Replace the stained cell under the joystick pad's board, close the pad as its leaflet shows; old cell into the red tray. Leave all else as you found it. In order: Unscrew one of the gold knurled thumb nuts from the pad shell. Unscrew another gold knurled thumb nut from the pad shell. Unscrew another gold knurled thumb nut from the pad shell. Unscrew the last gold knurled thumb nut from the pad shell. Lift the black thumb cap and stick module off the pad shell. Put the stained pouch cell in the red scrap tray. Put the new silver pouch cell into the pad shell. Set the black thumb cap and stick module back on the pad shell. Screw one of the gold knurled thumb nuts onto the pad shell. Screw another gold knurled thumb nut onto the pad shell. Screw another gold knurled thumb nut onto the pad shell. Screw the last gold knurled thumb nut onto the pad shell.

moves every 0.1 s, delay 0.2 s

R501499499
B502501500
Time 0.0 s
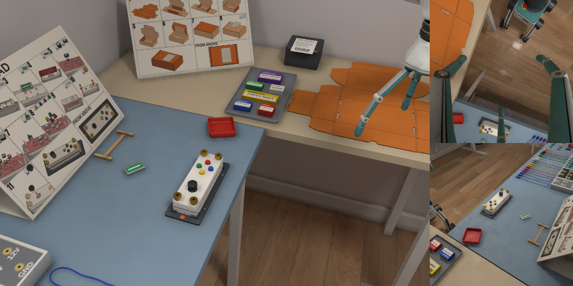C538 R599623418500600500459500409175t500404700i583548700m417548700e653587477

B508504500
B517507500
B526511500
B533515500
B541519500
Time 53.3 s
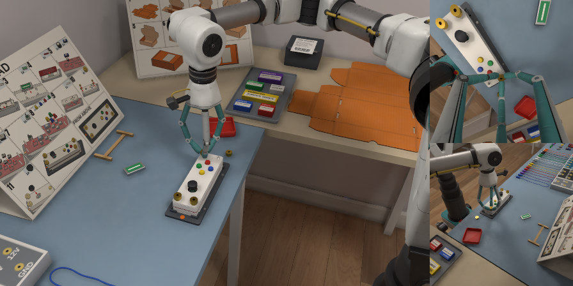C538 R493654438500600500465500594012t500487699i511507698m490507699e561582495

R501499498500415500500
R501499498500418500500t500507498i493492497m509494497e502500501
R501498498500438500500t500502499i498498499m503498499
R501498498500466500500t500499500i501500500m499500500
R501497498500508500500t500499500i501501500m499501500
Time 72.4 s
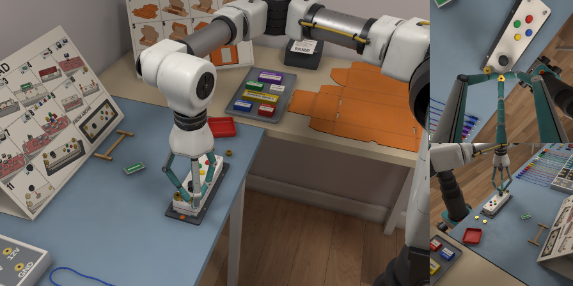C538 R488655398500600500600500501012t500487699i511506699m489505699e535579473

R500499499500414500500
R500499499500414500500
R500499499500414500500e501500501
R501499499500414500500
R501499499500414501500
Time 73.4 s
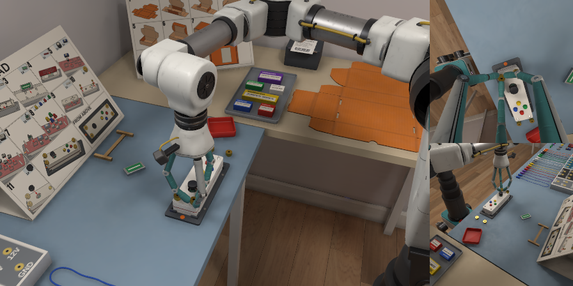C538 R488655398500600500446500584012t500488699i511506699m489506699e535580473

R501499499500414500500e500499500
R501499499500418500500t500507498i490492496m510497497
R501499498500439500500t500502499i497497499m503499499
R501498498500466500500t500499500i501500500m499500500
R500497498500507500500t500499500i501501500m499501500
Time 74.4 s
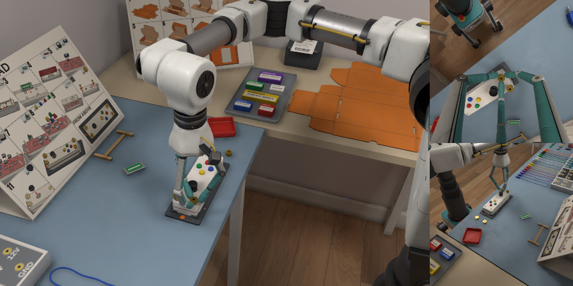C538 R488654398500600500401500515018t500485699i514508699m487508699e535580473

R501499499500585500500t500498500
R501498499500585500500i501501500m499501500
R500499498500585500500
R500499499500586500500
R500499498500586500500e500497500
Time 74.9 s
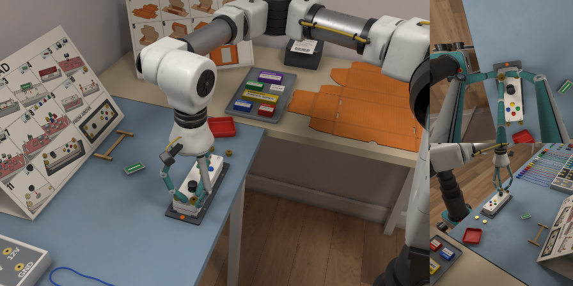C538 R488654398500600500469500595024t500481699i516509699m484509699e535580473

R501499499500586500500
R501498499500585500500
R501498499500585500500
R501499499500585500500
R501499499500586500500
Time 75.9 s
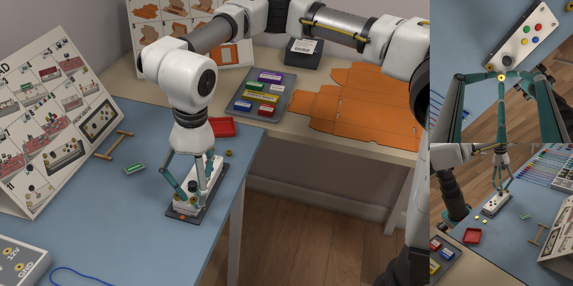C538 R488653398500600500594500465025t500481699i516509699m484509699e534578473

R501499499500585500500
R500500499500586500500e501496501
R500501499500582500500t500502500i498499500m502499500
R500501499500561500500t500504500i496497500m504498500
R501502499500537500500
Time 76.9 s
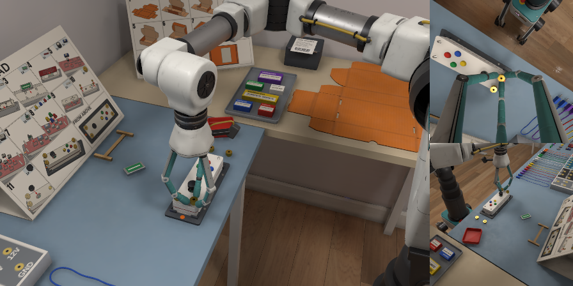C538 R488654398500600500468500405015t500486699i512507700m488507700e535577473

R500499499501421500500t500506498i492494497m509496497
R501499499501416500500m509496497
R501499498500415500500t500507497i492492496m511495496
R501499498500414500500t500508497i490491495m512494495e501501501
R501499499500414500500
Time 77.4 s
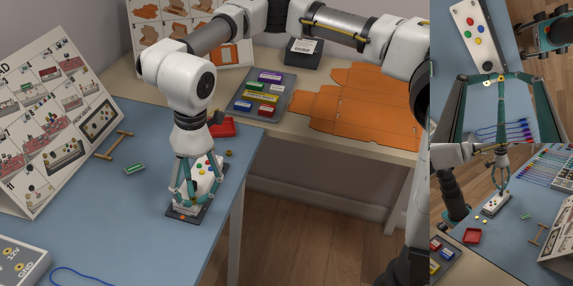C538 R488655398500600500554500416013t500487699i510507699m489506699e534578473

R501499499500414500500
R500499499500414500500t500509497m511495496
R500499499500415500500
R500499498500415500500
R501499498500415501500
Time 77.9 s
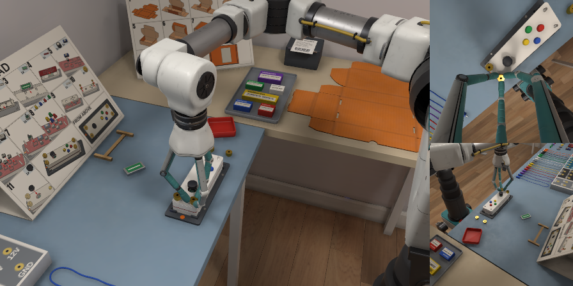C538 R488655398500600500597500523012t500487698i510506699m490507698e534579473

R501499498500414501500
R501499499500414500500e502500503
R500499499500414500500
R500499498500414500500i489491495m510493496
R500499498500414500500
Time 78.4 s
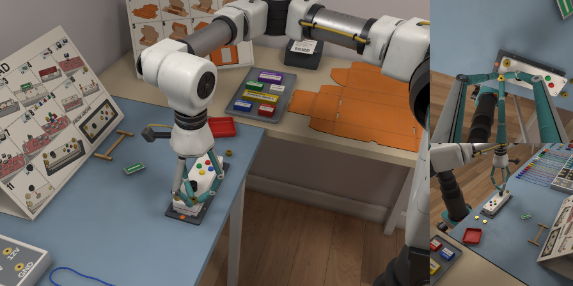C538 R488655398500600500532500595012t500487698i511506699m490507698e534579473

R501499498500414500500
R501499498500415500500
R501499498500415500500
R501499498500415500500e501500501
R501499499500414500500
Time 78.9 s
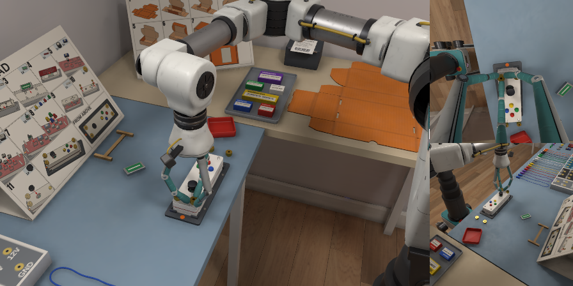C538 R488655398500600500429500570012t500487698i511506699m490507698e534580473

R501499499500418500500t500506498i492492496m508495497
R501499499500438500500t500502499i497497499m503498499
R501498499500462500500t500499500i501500500m499500500
Rt500499500i501501500m499501500
Rt500498500i502501500m499501500
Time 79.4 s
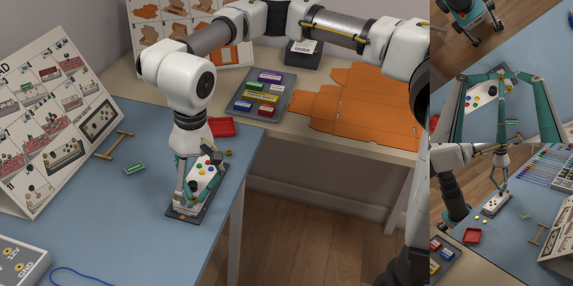C538 R488654398500600500403500477013t500487698i511507699m489507699e534580473

Rt500498500m499501500
hold
Rt500501500
Rt500499500i502501500m498501500
R500499499500504500500t500498501i503501500
R500498499500525500500t500497501m498501500
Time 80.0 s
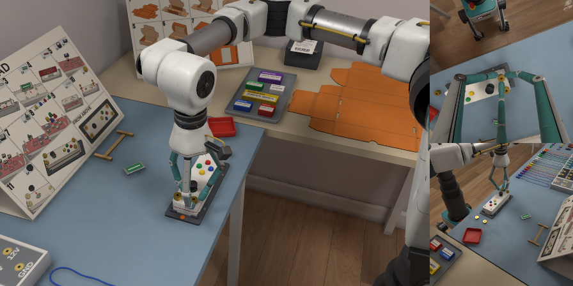C538 R488654398500600500405500467018t500485698i513508699m487508699e535580473

R500498499500549500500
R501497499500569500500m499500501
R501497499500580500500e501497501
R501497498500584500500
R501498498500585500500
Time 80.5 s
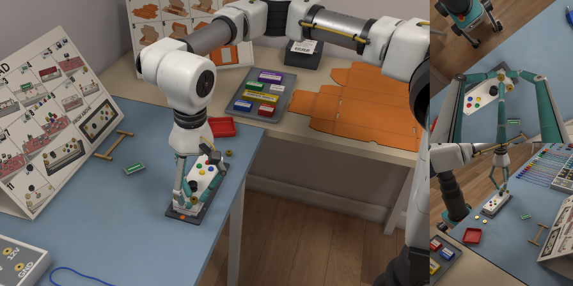C538 R488654398500600500401500515024t500482699i516509699m484509699e535580473

R501499498500585500500
R501499499500585499500
R500499499500585499500e501498501
R500499499500585500500
R500499499500585500500
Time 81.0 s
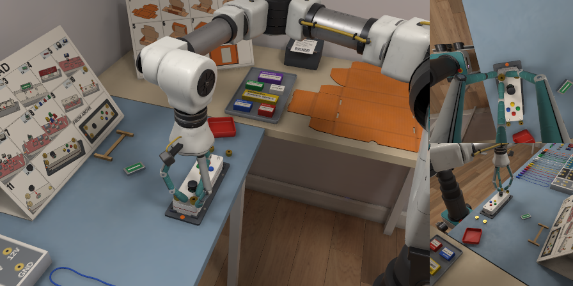C538 R488654398500600500469500595024t500482699i516509699m484509700e535579473

R501499498500586500500
R501499499500586500500
R501499499500586500500
R501499499500585500500e500496500
R501498499500585499500
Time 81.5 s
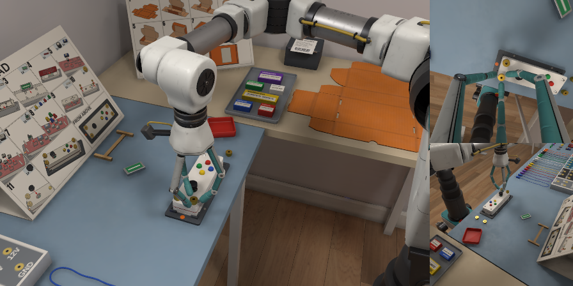C538 R488653398500600499572501569024t500482699i516509699m484509700e535578473

R500498499500585499500
R500498499500586499500
R500499498501586500500
R501499498501586500500
R501499498501585500500
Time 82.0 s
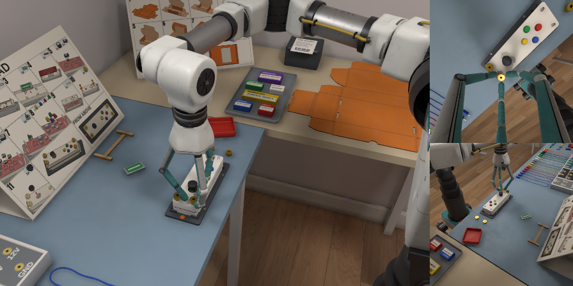C538 R488653398500600499594500465024t500482699i516509699m484509700e535577473

R500499499500585500500e501496500
R500500499500585500500
R500501499500582500500t500502501i499499501m503498500
R501502499500561500500t500504501i497498501m505497500
R501502499500538500500t500504500i496498500
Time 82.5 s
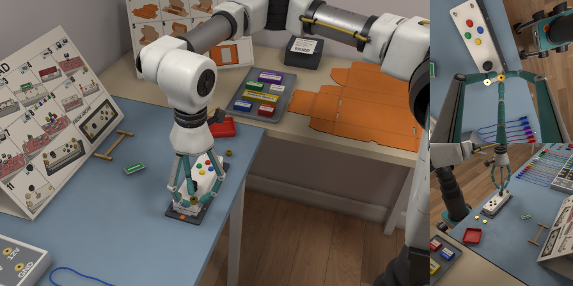C538 R488653398500600500499500400023t500482699i516509699m485509700e534576473

R501502499t500505500i495497500m504498500
R501501499500503500500t500505498i495497498m505497498
R501500499500478500500t500507497i493496497m509495496
R500500499500452500500t500507497i492496496m510494495
R500500499500431500500t500507498i491495497m511494496
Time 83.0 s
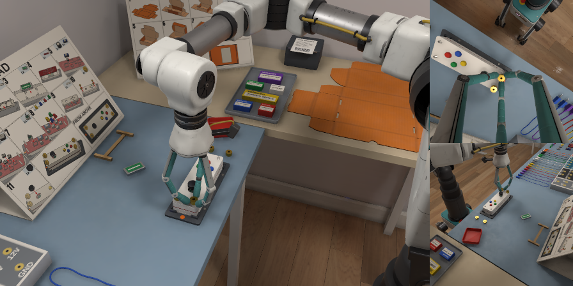C538 R488654398500600500468500405014t500487699i512507699m488507700e534576473

R500499498500421500500
R501499498500417500500t500508498i491494497m512494496e501502502
R501499498500415500500t500509497i490493496m513494495
R501499499500414500500t500510496i489492495m515494494
R501499499500414500500t500511496
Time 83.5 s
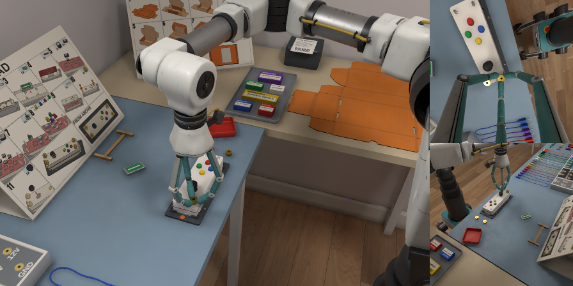C538 R488654398500600500554500416013t500487699i511507699m489505699e535577473

R501499499500414501500
R501499499500414501500
R501499499500414501500e501501501
R501499499500415500500
R501499499500415500500
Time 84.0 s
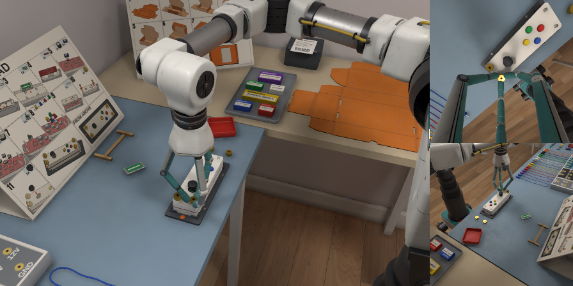C538 R488654398500600500599500512012t500487699i511507699m489505699e535578473

R500499499500415500500
R500499499500414501500t500510497i488491495m515496495
R500499499500414501500
R501499499500414500500
R501499499500414500500e500501500
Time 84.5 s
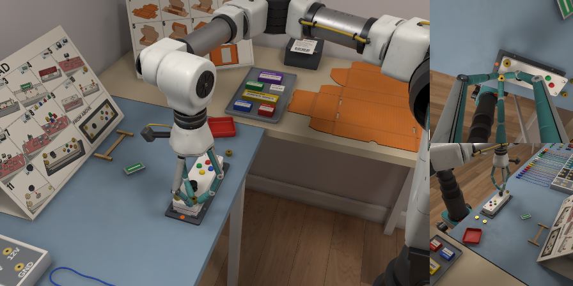C538 R488654398500600500532500595012t500488699i511507699m489505699e535579473

R500499498500414500500
R500499498500414500500
R500499498500415500500
R501499499500415500500
R501499499500415500500
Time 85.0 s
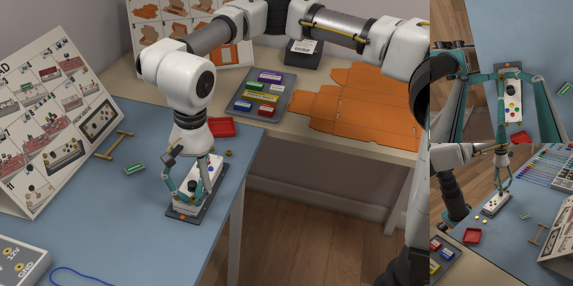C538 R488654398500600500429500570012t500488698i511507699m489506699e534580473

R501499498500418500500t500507498i491493496m511497496e501500501
R500499498500438500500t500502499i497497499m504499499
R500498498500466500500t500499500i501500500m499500500
R500498498500508500500t500499500i501500500m499501500
R500497499500543500500t500498500i502501500m499501500
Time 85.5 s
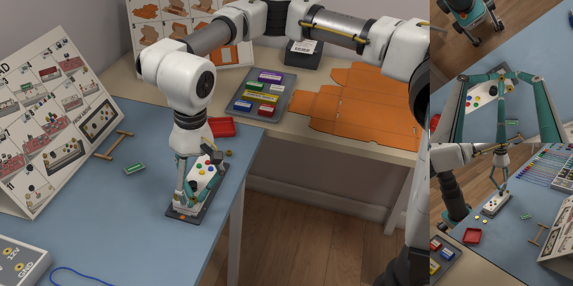C538 R488654398500600500403500477013t500487699i511508699m488506699e534580473

R500497499500567500500t500498500i502501500m499502500
R501497499500579500500t500497500i503502500m498502500
R501497499500583500500t500498500i502501500e502497502
R501498499500585500500t500498500i502501500m498501500
R501498499500585500500
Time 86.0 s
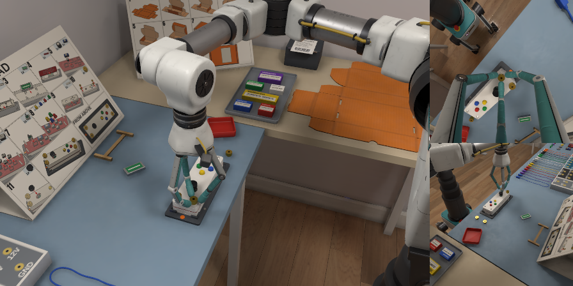C538 R488654398500600500407500536020t500484699i515509699m486508699e534579473

R501499499500585500500t500498500m499501500
R501499499500585500500
R500499499500585500500
R500499498500586500500e500497500
R500499498500586500500
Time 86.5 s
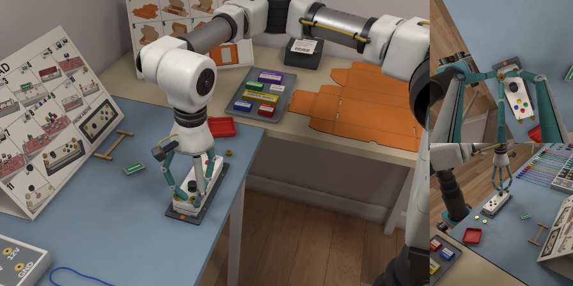C538 R488653398500600499491501600024t500481699i516510699m484509699e535579473

R501499498500586499500
R501499499500585499500
R501498499500585500500
R500498499501585500500e501496501
R500498499501585500500
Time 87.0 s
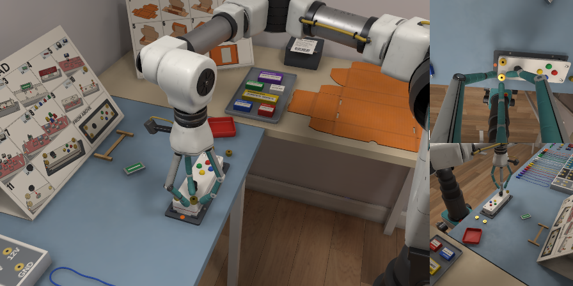C538 R488653397500600499586500551025t500481699i516510699m484509699e535578473

R500499499500586500500
R500499499500586500500
R501499499500586500500e501496501
R501499499500585499500
R501500498500585499500
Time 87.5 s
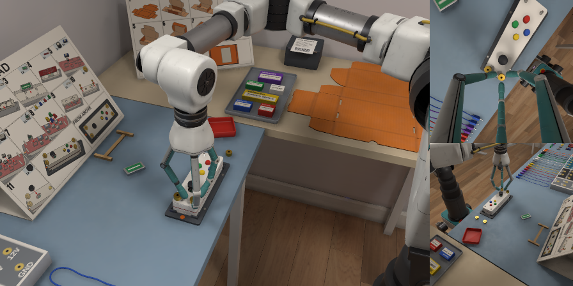C538 R488653398499600500577500436025t500481699i516510699m484509699e535576473

R501501498500585499500
R500501499500582500500t500501500i499499500m502499500
R500501499500562500500t500503500i497497500m504498500
R500502499500539500500
Rt500503501i497498500m504497500
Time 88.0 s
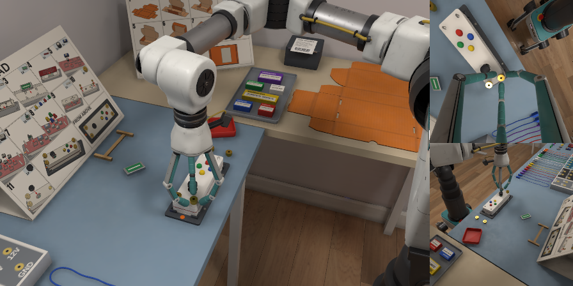C538 R488654398500600500489500401023t500481699i515509699m485509699e534575473

Rt500503501i496498500m503498500
Rt500504500m500499500
Rt500502499i497499499m503498499
Rt500505498i493496497m509495497
Rt500506497i491495496m511494496
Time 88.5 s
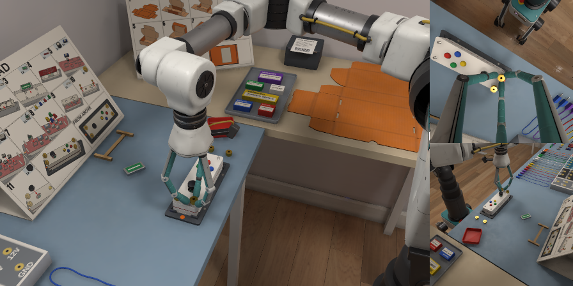C538 R488654398500600500466500406013t500486699i511506699m489507699e534575473

R501499499t500506498
R501499499500484500500
R501499499500460500500e501499501
R501499499500437500500t500506498i491495497m510493496
R501499499500424501500i492494497
R501499499500418501500i492493497m511494496
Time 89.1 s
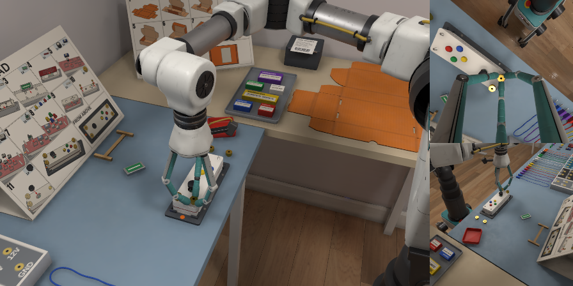C538 R488654398500600500495500400013t500487699i510507699m489506699e535575473

R501499499500416501500t500508497i491492496m513494495
R500499499501415500500t500509497i490491495m514494494
R500499499501414500500
R500499498501414500500
R500499499500414501500m513493495e501501501
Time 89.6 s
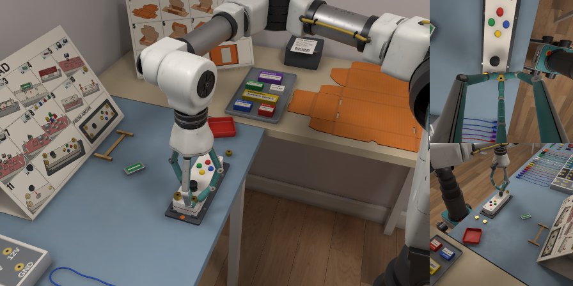C538 R488654398500600500586500449012t500487698i510506698m490506699e535577473

R500499499500414501500
R501499499500414500500
R500499498500414500500
R500499498500415500500
R500499498500415500500
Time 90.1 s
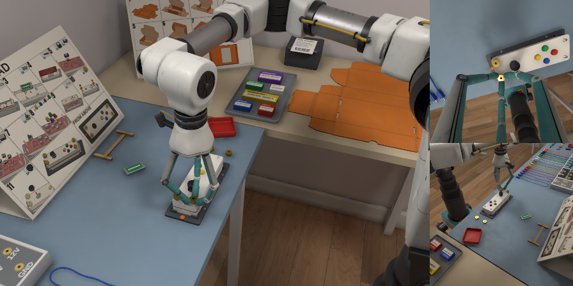C538 R488654398500600500583500556012t500487698i511506698m490506699e534577473

R501498498500415500500
R501499498500414500500
R501499498500414500500e501501501
R501499498500414500500
R501499498500414500500
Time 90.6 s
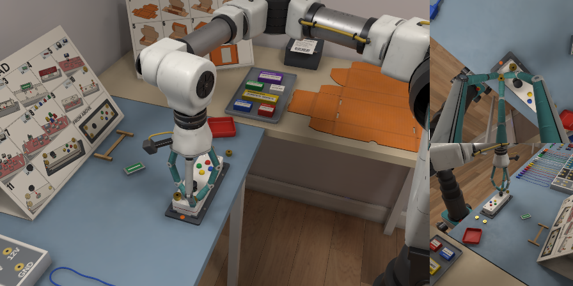C538 R488654398500600500486500599012t500487698i511506699m490507699e534579473

R501499498500414500500
R501499498500414500500
R501499498500414500500t500508498i489490496m512491495
R501499498500415500500t500507498i490491496m511492495
R501499498500430500500t500504499i495496498m506496498
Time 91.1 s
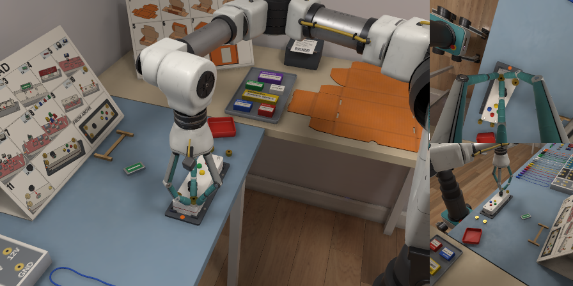C538 R488654398500600500405500530012t500487698i511506698m490507699e534579473

R501498499500454500500t500500499i501500500m500501500
R501498499500491500500t500499500i501501500m500501500e501497501
R501497499500530500500t500498500i502500500m500501500
R501496499500559499500t500498500i502500499m499501499
R501496499500575499500t500498500i502501500
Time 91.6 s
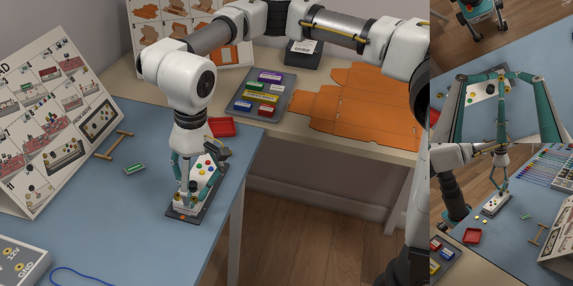C538 R488654398500600500401500488016t500485699i512508699m488508699e535579473

R501497499500582499500t500499500
R500498499500584500500m498501500
R500499499501585500500t500499501i502501501m497501501e501497501
R500499499501585500500t500498501
R501499499500586500500
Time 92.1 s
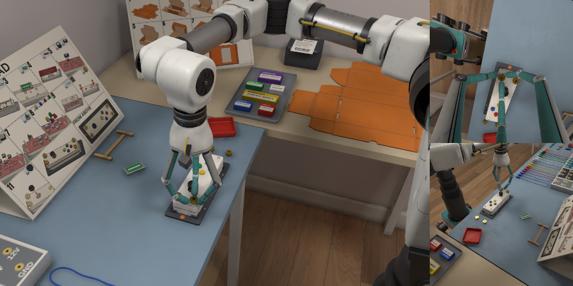C538 R488653398500600500433500574020t500483699i514509699m486509699e535579473

R501499498500586500500i501500500
R501499499500586500500t500499500m499500500
R501499499500585500500i501500500e501496501
R500499499500585500500
R500498499501585500500
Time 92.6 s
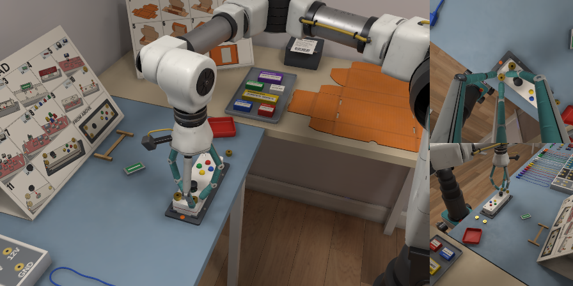C538 R488653398500600499538500593024t500481699i516509700m484509699e535578473

R500498499500585500500
R500498498500586500500
R501499498500586500500
R501499499500586500500e501496501
R501499499500585500500
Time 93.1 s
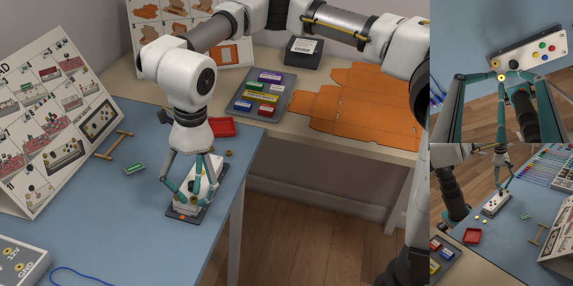C538 R488653398500600500600500507024t500481699i516509700m484509699e535576473

R500499499500585500500
R501499499500585499500
R500499499500585499500
R500500498500586499500e499496498
R500500498500585500500i499500500
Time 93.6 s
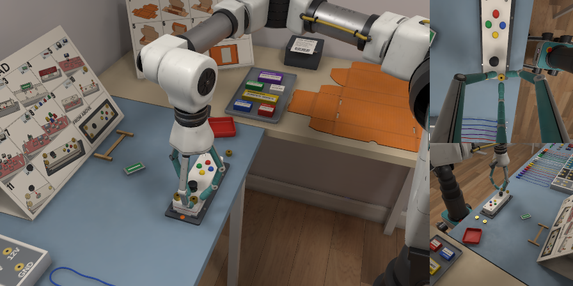C538 R488653398500600500550500413024t500481699i516509700m484509699e535575473

R501501499500571500500t500505500i495497500m504498500
R501502499500547500500
Rt500505500i496497500m504498500
R500501499500510500500t500501500i499499500m501500500
R500501499500489500500t500504498i493497497m506497498
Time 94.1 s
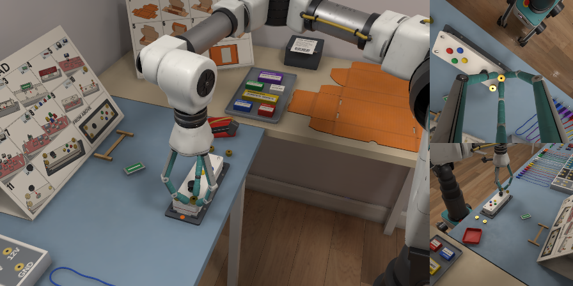C538 R488654398500600500469500405016t500486700i512507700m487507699e535573473

R500500499500462500500t500506498i491495497m508495497
R501500499500438500500t500504499i494497498m505497498
R500499499500424500500t500505499i494496498m506497498
R500499498500418500500t500506498i492495497m508497497
R500499498500416500500t500507497i491494496m510496496e500501500
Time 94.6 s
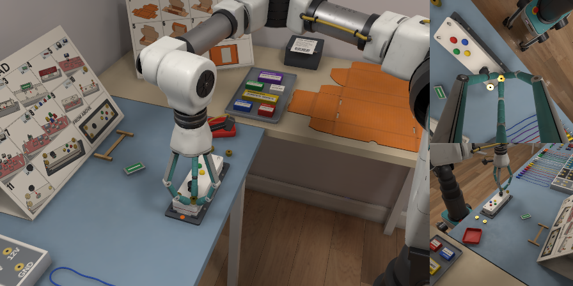C538 R488654398500600500515500401013t500487699i511506699m488506699e535575473

R501499498500414501500t500508497i490493496m511495496
R501499498500414501500t500509497i488493495m512495496
R501499498500414501500t500510497m512494496
R501499498500414500500
R501499498500414500500
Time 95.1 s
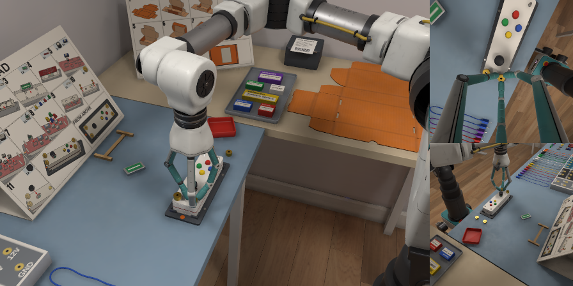C538 R488654398500600500595500470012t500487699i511505699m489506699e535576473

R501499498500414500500
R501499498500415501500
R501499498500415501500e502502503
R501499499500414501500
R501499499500414500500
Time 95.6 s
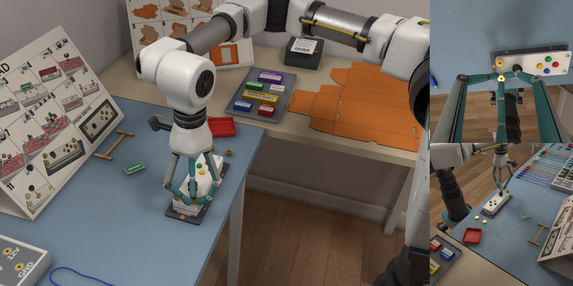C538 R488654398500600500569500573012t500488698i511505699m489507699e535577473

R501499499500414500500
R501499499500414500500
R501499499500414500500
R501499499500415500500e501501501
R501500499500415500500
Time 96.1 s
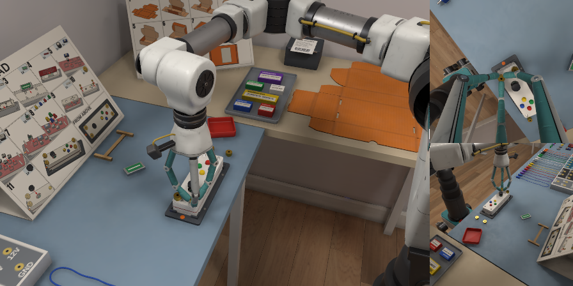C538 R488654398500600500464500593012t500488698i511506699m489507699e534578473

R501500499500415500500t500508497i487494495m513493495
R501500499500414500500
R500499499500414500500
R500497499500418500500
R500494499500423500500
